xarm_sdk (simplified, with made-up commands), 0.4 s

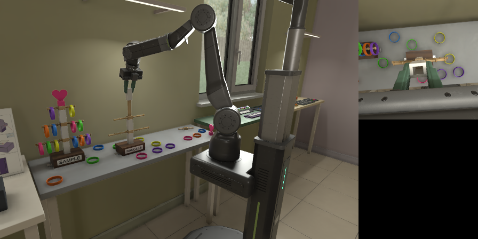R 581 155 353, 34 -5 -94, -14 -99 0, 28. Base. Camera -394 853 522, 63 -73 -27, -75 -66 3
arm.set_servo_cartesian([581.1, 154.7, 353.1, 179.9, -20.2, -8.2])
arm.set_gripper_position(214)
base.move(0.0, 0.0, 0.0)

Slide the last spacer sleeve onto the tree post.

arm.set_servo_cartesian([581.8, 155.2, 315.6, 179.9, -20.2, -8.2])
arm.set_gripper_position(0)
